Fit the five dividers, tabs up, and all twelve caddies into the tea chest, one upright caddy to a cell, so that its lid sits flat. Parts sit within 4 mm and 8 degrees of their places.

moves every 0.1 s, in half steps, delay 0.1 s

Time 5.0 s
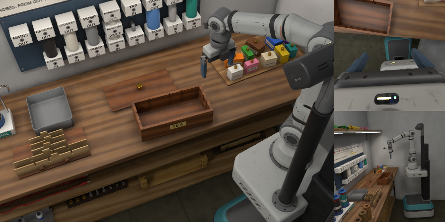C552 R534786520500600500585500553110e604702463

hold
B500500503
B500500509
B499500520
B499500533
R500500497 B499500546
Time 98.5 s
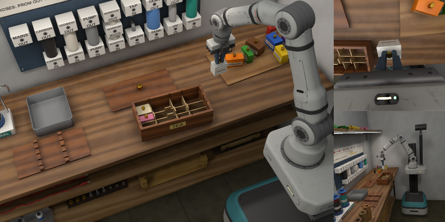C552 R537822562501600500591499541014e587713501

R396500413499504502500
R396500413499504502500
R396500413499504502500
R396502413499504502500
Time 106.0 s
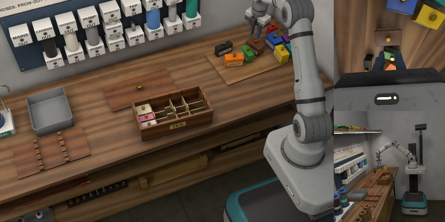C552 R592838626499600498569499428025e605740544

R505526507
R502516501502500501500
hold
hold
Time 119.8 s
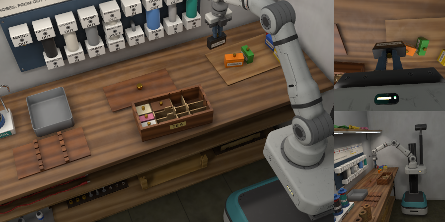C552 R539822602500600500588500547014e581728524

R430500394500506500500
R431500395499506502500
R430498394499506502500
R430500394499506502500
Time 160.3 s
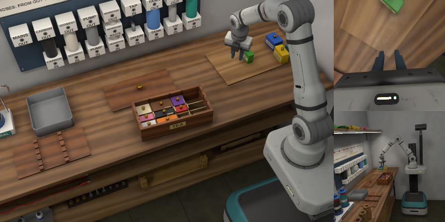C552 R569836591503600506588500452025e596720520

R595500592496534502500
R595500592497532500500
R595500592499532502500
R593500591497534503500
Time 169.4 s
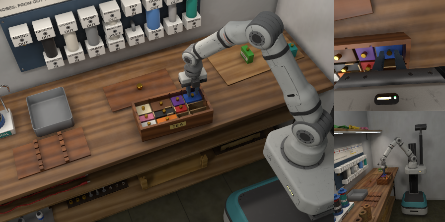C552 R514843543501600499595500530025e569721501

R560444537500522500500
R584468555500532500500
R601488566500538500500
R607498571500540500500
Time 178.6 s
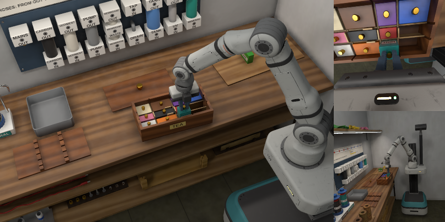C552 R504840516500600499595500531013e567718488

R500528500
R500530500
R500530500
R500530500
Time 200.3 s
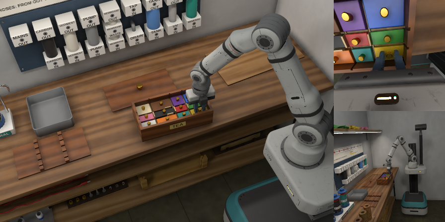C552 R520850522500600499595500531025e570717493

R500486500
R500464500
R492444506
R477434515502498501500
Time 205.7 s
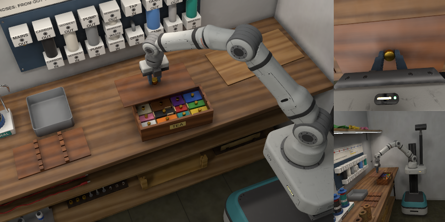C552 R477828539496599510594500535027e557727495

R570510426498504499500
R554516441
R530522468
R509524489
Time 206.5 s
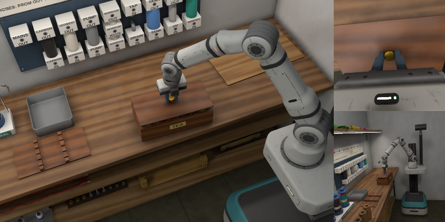C552 R491835524497600509595500532027e562721489

hold
hold
hold
R500500500
R500504500
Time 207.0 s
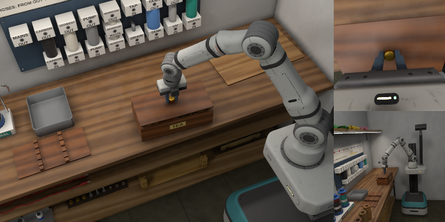C552 R491835524497600509595500532027e562721489

R500508500
R501508498
R501506498
R500506500
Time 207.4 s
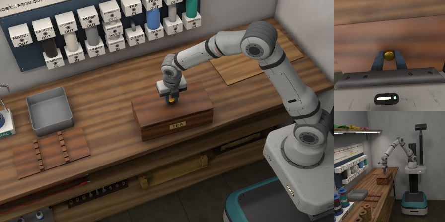C552 R491837524497600509595500532027e561722489

R500508500
R500508500
R500506500
R500504500
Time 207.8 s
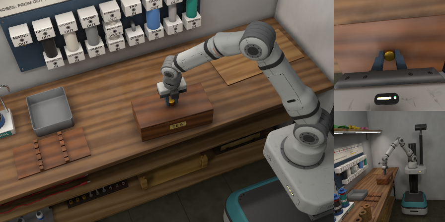C552 R491839524497600509595500532027e560722490

R500502500
hold
hold
R501502498500500500515
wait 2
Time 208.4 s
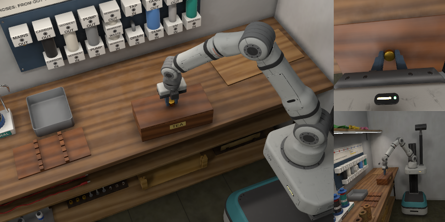C552 R491840524497600509595500532027e560723490

R500500500
hold
hold
R500488500
R500468500
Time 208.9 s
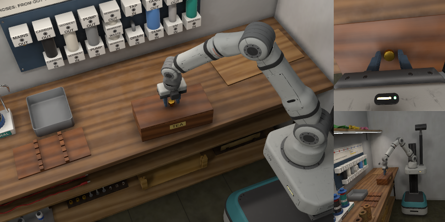C552 R491840524497600509595500532042e560722490

R503446500
R507432498
R516428493
R530430486
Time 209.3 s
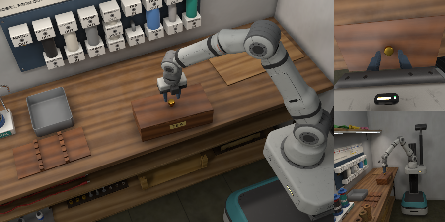C552 R492828524497600509595500532042e567717487

R545438480
R556448477
R556460477
R548470477
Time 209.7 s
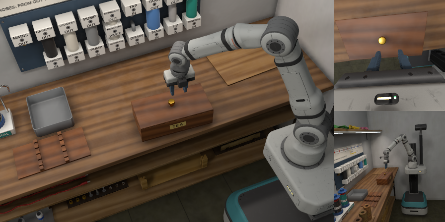C552 R501816520497600509595500532042e580710482

R531480484
R516492493
hold
hold
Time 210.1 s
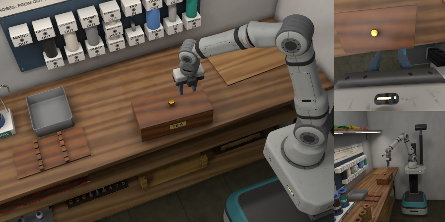C552 R507812517497600509595500532042e584708479

hold
hold
hold
hold
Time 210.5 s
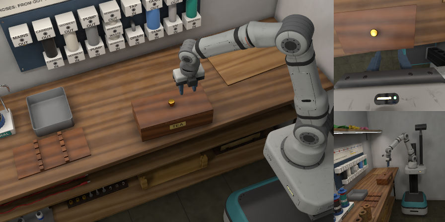C552 R507813517497600509595500532042e584708480

hold
hold
hold
R500498500
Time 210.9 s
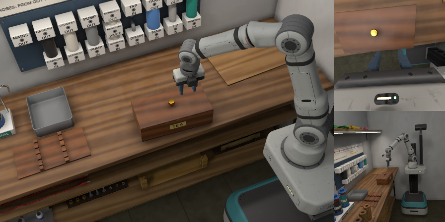C552 R507813517497600509595500532042e584708480

done
